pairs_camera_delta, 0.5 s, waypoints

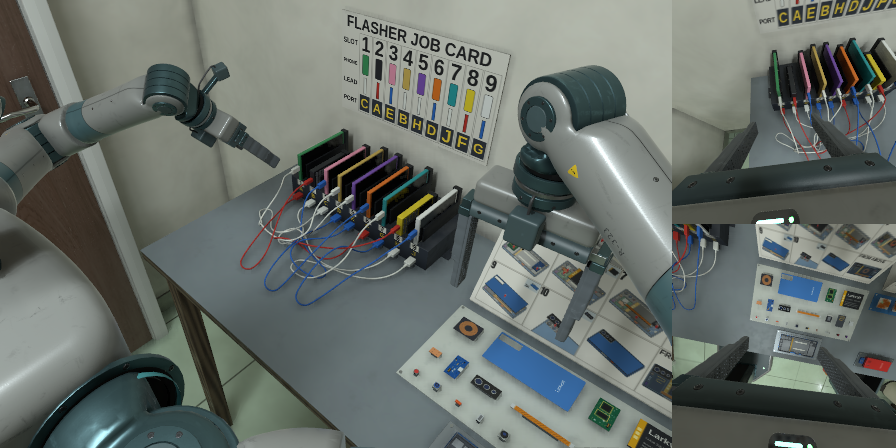R 216 95 614, 1 77 64, 77 40 -50, 128. L -172 -156 1061, 45 28 84, 73 43 -53, 100. Base. Camera 756, -1 -77 -64

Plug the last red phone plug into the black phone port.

done
